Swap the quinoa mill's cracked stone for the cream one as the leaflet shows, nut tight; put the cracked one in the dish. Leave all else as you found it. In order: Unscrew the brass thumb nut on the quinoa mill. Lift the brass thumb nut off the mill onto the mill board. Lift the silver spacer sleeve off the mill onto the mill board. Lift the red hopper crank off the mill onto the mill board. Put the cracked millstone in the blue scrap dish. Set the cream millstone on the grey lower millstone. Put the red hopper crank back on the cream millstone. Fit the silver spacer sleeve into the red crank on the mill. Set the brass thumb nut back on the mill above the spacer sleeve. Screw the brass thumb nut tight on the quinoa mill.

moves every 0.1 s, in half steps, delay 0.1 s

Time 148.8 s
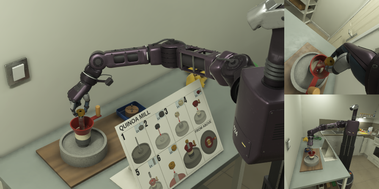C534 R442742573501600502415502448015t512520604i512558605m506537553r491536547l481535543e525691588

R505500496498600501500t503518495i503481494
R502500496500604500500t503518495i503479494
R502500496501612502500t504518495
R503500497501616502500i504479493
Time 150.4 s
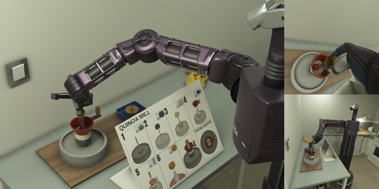C534 R442743573500600500503500600016t511521604i514561606m506537553r491536547l481535543e502671565

R504498499500394500500t500496500i500502499
R506498498500378500500i500502500e577510597
R505496496500378500500t500497500i500501500m500500501r500500501l500500501
R502496499500378500500t501498500m500499505r500499503l500499503e580530579
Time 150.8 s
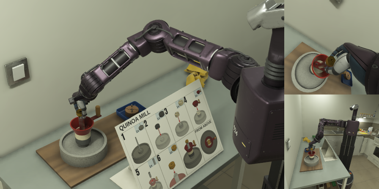C534 R443743572501600500439501579021t511517604i514564605m506537553r491536547l481535543e511668577

R500496497498384501500i499500500m500500505l501497503
R501498502498396501500m500500505r500498505l501499503
R501496502500408503500t500499501m500500505r500500503l501498503
R500496500500416503500r500500503
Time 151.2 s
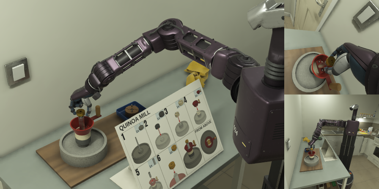C534 R443743572502600500401502516023t512515604i513564605m506537559r491534551l482533546e524673589

R500496500500424503500l501499502
R498498501500428500500r500500502
R500498500500424500500t501506500i500495500r500499503l500501502e492540491
R500498497500414500500e479554481
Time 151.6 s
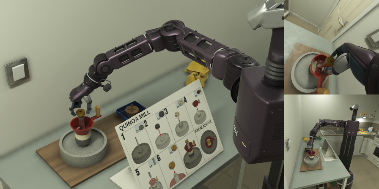C534 R442743573501600501406502465023t512515605i513564605m506537562r491535554l482532549e525675590

R503500497498408501500t500506500i500495500
R502498496498430501500t500504499
R501496494500470503500t501511497i502488497m500500498r500500498l500500498
R502498496501522502500t501518494i503482494m500500497l501500498
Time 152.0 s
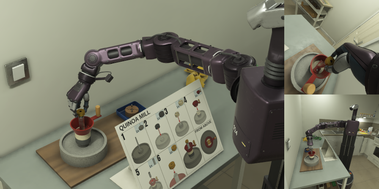C534 R442743573501600500435501424016t513519605i513560606m506537562r491534556l482533550e520683585

R504498499503562500500t501521493i502482494r500500497
R504498499500584500500t502522493i502482494m500500497l501501498
R503496497498586501500t503521494i502481494r500500498
R502496496498582501500t503520494m500500497r500500498l500500498
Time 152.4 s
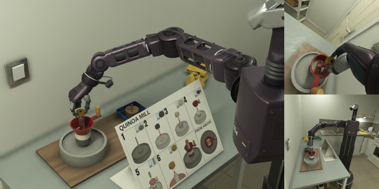C534 R443743573501600501410501456014t512521604i513558605m506537558r491534553l482533547e525681589

R502498496500580500500r500500498l500500498
R502498496500584500500e496486498
R502498496500590500500m500500498r500500498l500501498
R502498496501596502500
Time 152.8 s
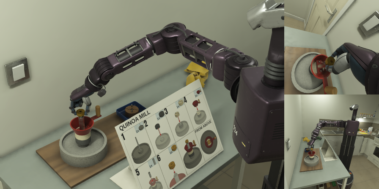C534 R442743573501600500400501510014t512521604i512558605m506537556r492534551l482534545e527677591

R503498497501608502500m500500498r500501498l500501498
R503498497500618500500e440504451
R502498496502624499500e429496434
R502500496500624497500m500501499r500501499e415478415
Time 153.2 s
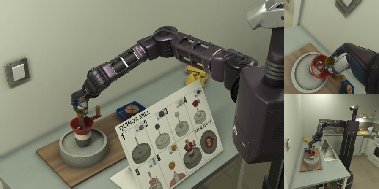C534 R442743573500600499433501574014t512521604i512558605m506537553r492534548l482535543e519678585

R505502496500624497500
R503496497502604499500
R502496496502562499500e455472429
hold
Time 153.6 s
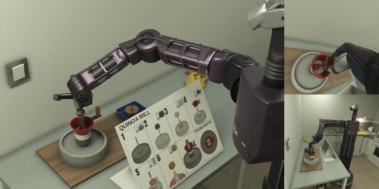C534 R442743573500600499500501600014t513521604i512559605m506538553r492535548l482535543e504673568

R505496496
hold
Rt502516496i503484496r500501499
Rt500506499i501494499
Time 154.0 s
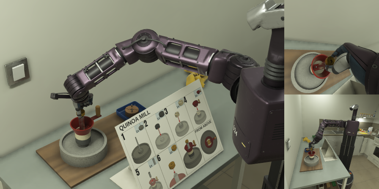C534 R442743573500600499505501600014t513521604i512559605m506538553r492535548l482535543e502670564

R503496497500494500500t500499500i500501500r500499500
R503498497500458500500t499497500i499502500r500499501
R503498497500414500500t500495500i500504500
R506500498500386500500e565494589
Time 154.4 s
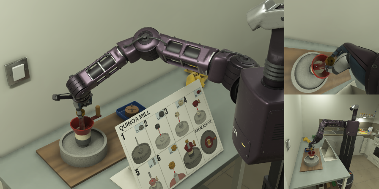C534 R442743573500600500488501599018t512519604i512562605m506538553r492535548l482535543e503670566

R506500498500378500500t500497500e577518595
R503498500498378501500t500497500i500499500m500499503r500500502l500499502
R500496500498380501500t500498500i500499500m500499506l501498504e577526572
R502496499500390503500m500498506r500499505l500499503
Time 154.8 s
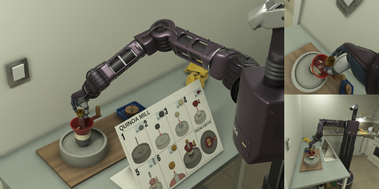C534 R442743573501600500419501559023t512515604i512564605m506537554r492535549l482534544e516671583

R504498499500400500500i500501500m500500505r500500503
R503498500498410501500m500500504r500500503l500500501
R500498500498420501500r500500502l500500501
R498498501500426503500l500500501
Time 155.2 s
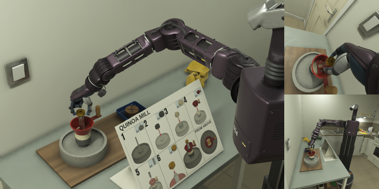C534 R443743572501600500400501496023t512514604i512564605m506536561r492534553l482533547e525673590

R500498500500428500500t500502500i500498500r500499502l501500503
R500498500500422500500t500505500i500495500e487544487
R500498497500412500500r500500501
R503500497498416501500t500504500i500495500
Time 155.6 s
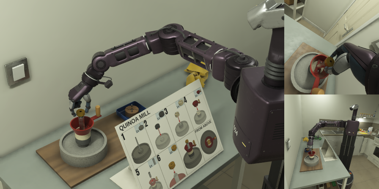C534 R442742573501600501415502447019t512517604i512561605m506536562r492533555l482533550e524677589

R502498496498446501500t500501500i500498500
R502498496500488503500t501508498i502491498m500500499r500500499l500500499
R503500497503538500500t501516496i502484496m500500497r500500497l500500498
R504498499502574499500t502521494i503481494
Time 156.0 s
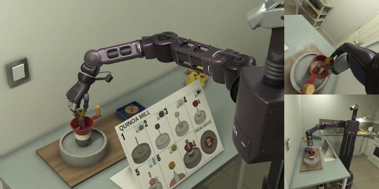C534 R442743573500600500432500427016t513519604i513558605m506536561r492534555l482533549e520683585

R504498499500586500500m500500497l500500498
R503498497498584501500t503520494i503480493m500500497r500500498l500500498
R505498496500580503500r500500498
R503498495501582502500m500500497r500500498l501501498
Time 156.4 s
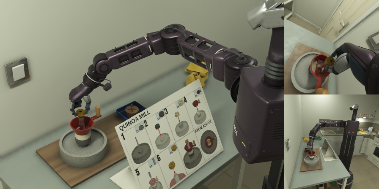C534 R442743573501600500404501474014t511521604i513558605m506536557r492534552l482533547e526678591

R503498495500586500500
R502498496500590500500t504519495m500500498r500500498l500500498
R502498496501602502500
R502498496503614500500t505519495i502480494m500501498r500501498l500500498e450502461
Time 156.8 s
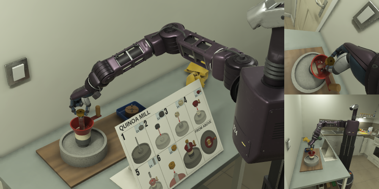C534 R442743573501600499405501531014t511521604i513558605m506536554r492534550l482534545e525677590

R502498496503622500500
R502500496502624499500e422490427
R503502495500624497500t503517495i503481494r499501499l500501499e415470409
R505502496502620499500t502514496i502484496l500501500
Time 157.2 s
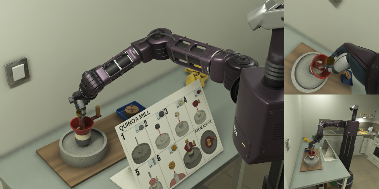C534 R442743573500600498458502591014t513521604i512559605m506537553r492535548l482534543e514677580

R502498496503584500500t500506499i501493499r500500499
R500496497t499499500i500501500r501499501l500499500e468476448
R502498499502474499500t499497500i500502500
R503498500502420499500t500495500i500504500
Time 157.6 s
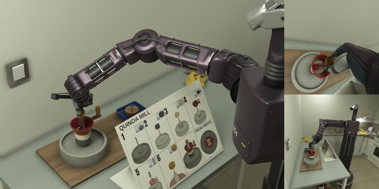C534 R442743573500600499502501600016t513520604i512561605m506537553r492534548l482534543e503671565

R504498499500388500500t500494500i500504500m500499504r500500502l501499502e565492589
R505498496498378501500i501502500m500499506r499500503l500499504e581518599
R503496497498376501500m500499506r499499503
R503496500501378502500m500500505r499500505e575528573
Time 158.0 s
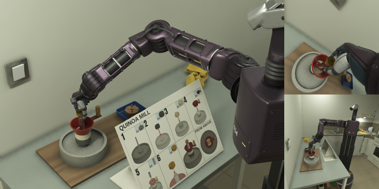C534 R443743572501600499435501576023t513515604i512565605m506536557r492534551l482533546e512669578

R502496499501388502500m499500504l500501503
R502498499500400500500
R502498499498408501500l501500501
R500496500498418501500l500500501
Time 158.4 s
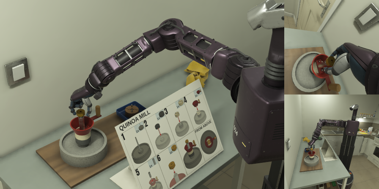C534 R443743572502600500401502512024t513514604i513565605m505536562r491534555l482534549e524673589

R500496503500424503500
R498496501500428503500t500501500i500499500l500499501e497530497
R500498500501424502500t500505500i500495500
R500498497500414500500e475550476
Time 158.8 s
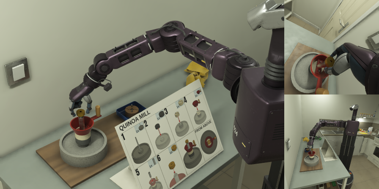C534 R443743573501600501408501462023t513515604i513564605m505536562r491534555l482533550e525675590

R499498496498412501500t500504500i500495500
R505502496498440501500t500499500i500498500
R502500496500480503500t500506499i500492498m500501499
R502498499502530499500t501515497i502485496m501500498r500500497l501501498
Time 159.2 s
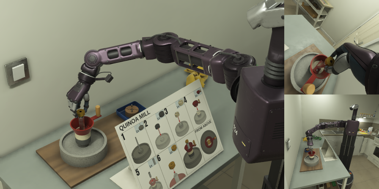C534 R442743573500600500436500424018t513517604i513560606m505536562r491534555l482532550e520683585

R503498500502568499500t502521495i503481494m501500497
R504496499500586500500m500500497l501501498
R505496496500586503500t502520494i502480493m500500497r500500498l501500498
R505498496500582503500m500500497r500500498l500500498
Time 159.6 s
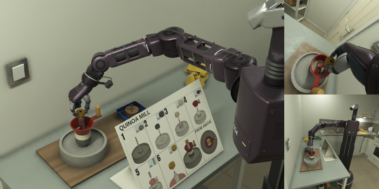C534 R442743573501600500409501458014t512521604i515558605m505536559r491534552l482533547e525680590

R503498495500580500500t504519494r500500498l500500498
R502498496500584500500m500500497r500500498l500500498
R502496496501590502500e480492488
R502496496501600502500m500500498r500501498l500501498
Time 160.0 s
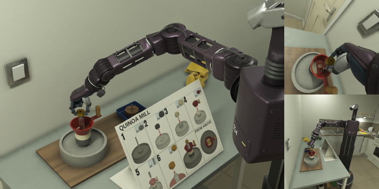C534 R442743573501600499401501513014t512521604i514558605m505536555r492534550l482533545e527678591

R502496496501610502500
R502498496502620499500
R502498496502624499500i502480494m500501499r500501499l500501499e426496431
R503500495502624499500i502479493
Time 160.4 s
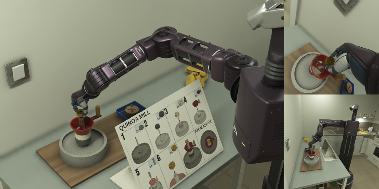C534 R442743573501600499436501577014t512521604i514558605m505536554r492535548l482534543e519678585

R503500495503622497500e416460393
R502498496502594499500
R500492497503550500500e458466436
Re484484474
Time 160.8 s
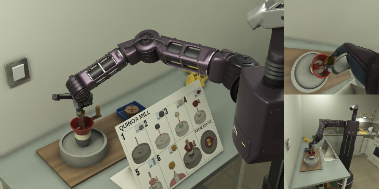C534 R442743573500600499502501600014t513522604i513559605m505537553r492536548l481535543e504672567

hold
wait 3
Rt502517495i503480494r500501499
Rt501508498i501490498
R503496497500494500500t500499500i499500500r500499500
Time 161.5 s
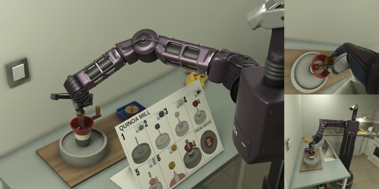C534 R442743573500600499504501600014t513521604i513559605m505537553r492536547l481535543e502670564

R503496497500456500500t500498500i500502500r500499501
R503496497500412500500t500496500i500504500
R506498498498384501500t500496500e570498595
R506500498498378501500e580524598
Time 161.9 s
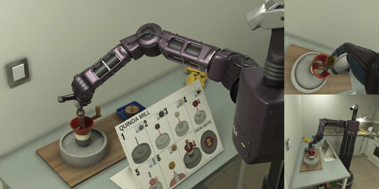C534 R442743572501600500467501594019t513518604i512563605m505537553r492535548l481535543e506668570

R503498500498376501500t500497500
R501498502500378503500m500499504r500498502l500499501
R502496499500390503500m500499506r500499505l501498504e559518550
R503498497498402501500m500500507r500499505l500499503
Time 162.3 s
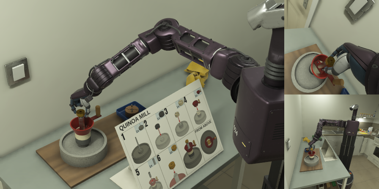C534 R443743573501600500408501540023t513515604i512564605m505537555r492534549l481535543e520671586

R502498499500412500500t499500501m500500505l501499505
R498498501498420501500m500500503r500500502
R498498501500426503500m500500502r500500502l500499503
R500498500500428503500t500504500i500496500r500500502l500500502
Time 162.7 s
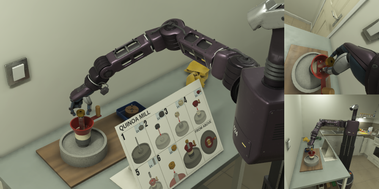C534 R443743573501600500402501482023t512515605i512564605m505536561r492534554l482533549e525673590

R502498499501422502500t500506500i500494500e488546489
R502498499500414500500t500506500
R503500497500418500500t500505499i500495499
R502498496498446501500t501511497i502488497m500500498r500500498l500500498
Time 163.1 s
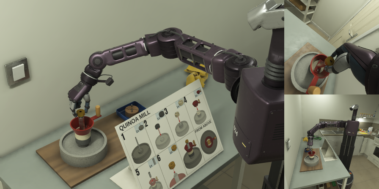C534 R442743573501600501425501434017t513519605i512561606m506536562r492534555l482533550e523681588

R503500495500488500500t501518494i503480494m500500497
R503498497502540499500t501521494i503480494r500500497l501500498
R504498499502574499500t500517496i502486496m500500497l501500498
R504498499501588502500t501508498i501493498r500500498
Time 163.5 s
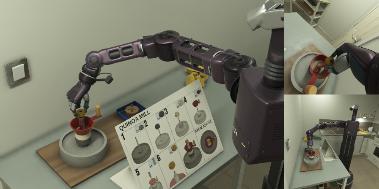C534 R442743573501600501424502436015t512520604i513558605m506536559r492534553l482533548e521682586

R503498497500584503500t502510498i502490498m500500497r500500498l500500498
R502498496500580503500t502512497i501487497r500500498l500500498
R502498496498580501500t503515496i502484496m500500497r500500498
R503498495500586500500t503517495i502482495r500500498l500501498
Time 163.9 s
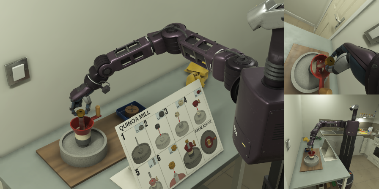C534 R442743573501600500401501487015t512520604i513559605m506537556r492534550l482533546e527678591

R502498496500590500500t503519494i503480494m500500498r500501498
R502498496501602502500m500501498
R502498496503614500500l500501499e445502457
R500498497502620499500r499501499
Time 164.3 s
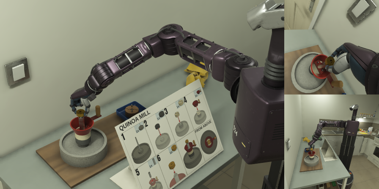C534 R443743573500600499413501549014t512521604i513559605m506537553r492534548l482534544e524678589

R502500496502622499500e423492428
R503502495500622497500
R505500496502622496500t503516496i502483495r500501499e413460387
R502498496502588499500t501506499i501493499e433454402
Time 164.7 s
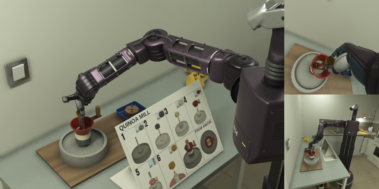C534 R443743573500600498476502597015t512521604i513559605m506538553r491535548l482535543e510676576

R500494497503540500500t499499500i499500500r500499500
R502496499501474502500t499497500i500502500r500499501
R503498500502420499500t500495500i500503500
R504500499499386498500e564492588
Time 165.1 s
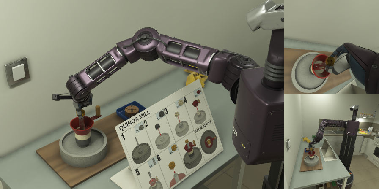C534 R442743573500600500490500599018t512519604i513562605m506538553r491535548l482535543e503670566

R505498496499378498500t500496500i500501500e580518598
R503496497500378500500t501498500m500499504r500499503l500499503
R503496500501378502500m500500505e574526572
R502498499500388503500i500501500m500500505l501498503
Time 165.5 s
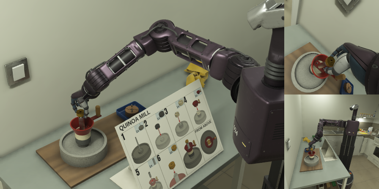C534 R442743573501600500420501560022t512515604i513563605m506537555r492534550l482534545e516671583

R504498499498400501500m500500505r500501504l501498503
R502498499498410501500m500500504
R500498500498418501500m500500503r500500503
R498498501500424503500l500500501
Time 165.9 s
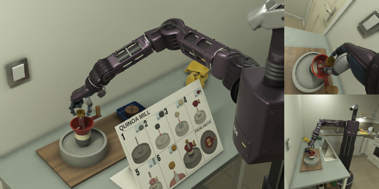C534 R443743572501600500400502498023t512515604i513564605m506537561r492534554l482532548e525673590

R498496501500428503500t500501501i500499500m500500501r500500501l500501502
R500496500501424502500t500504501i500495500r500500501e490544490
R500498497500414500500t500505500
R503500497500412500500t500505500i500495500
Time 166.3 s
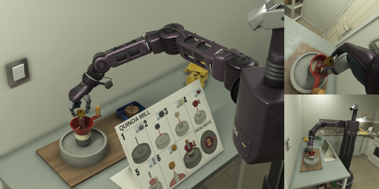C534 R442743573501600501414501449019t513517605i513561605m506537562r492534555l482533550e525677590

R501498494498440501500t500504499i500496499
R503498495500480500500t501511497i502489497m500500498r500500498l500500498
R505498496502530499500t502519495i503482495m500500497
R504498499503568500500t502522493i502482494r500500497l501500498
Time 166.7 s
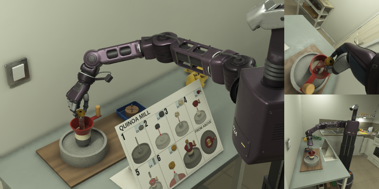C534 R442743573501600500434501425016t512519604i513559605m506537561r492534554l482533549e519683585

R503498497501588502500t502516496i501487497m500500497l501500498
R505498496500586503500t503517496i502485496r500500498
R502498496498582501500t503519495i503482495m500500497r500500498l500500498
R502498496498580501500t503519494i502480494r500500498l500500498
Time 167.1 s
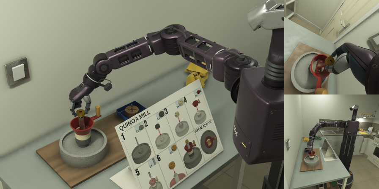C534 R443743573501600501404501471015t511521604i514559605m506537558r492534552l483533547e526678591

R503498495500586500500t504519494m500500497r500500498
R502498496501588502500r500500498l500501498
R502498496501598502500m500500498r500501498
R502498496500612500500
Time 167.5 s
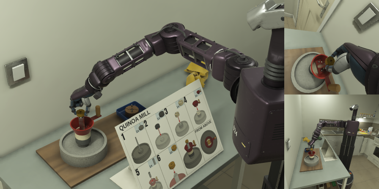C534 R443743573501600500404501528015t512521604i512559605m506537554r492534549l482534545e526677590

R500498497500620500500e437504448
R502500496502622499500m500501499r500501499l500501499e426490431
R502500496503622497500e415474412
R503502495502624496500
